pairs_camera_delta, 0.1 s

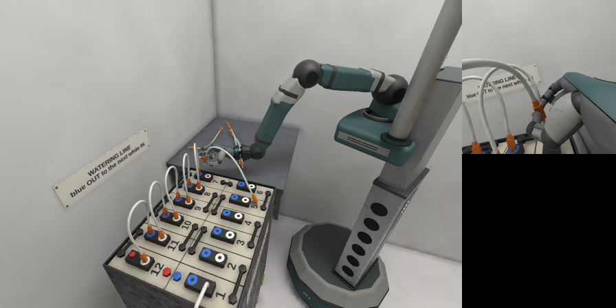R -117 31 916, -74 61 -28, -67 -66 34, 2, tips 19 35 105, 19 58 107, 6 46 62. Base. Camera 1479, -1 -84 -54

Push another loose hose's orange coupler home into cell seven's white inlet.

position x=+2 y=+12 z=+5 rotation rx=-1.1 ry=+0.6 rz=-1.0 grip=-2 thumb thumb_x=+0 thumb_y=+9 thumb_z=-3 index index_x=+3 index_y=-12 index_z=-8 middle middle_x=+0 middle_y=+0 middle_z=-1 | base forward=+0 left=+0 turn_left=+0.0
